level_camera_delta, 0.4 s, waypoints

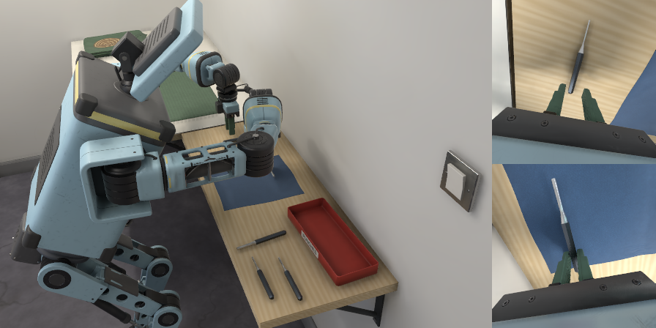R 16 888 1378, 0 100 0, -96 0 -27, 13. L -99 878 1554, 0 100 0, 31 0 -95, 32. Base. Camera 936, -3 55 83, 100 5 0

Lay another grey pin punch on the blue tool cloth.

R500513499500500500498 L510518506500502500500 B500500500
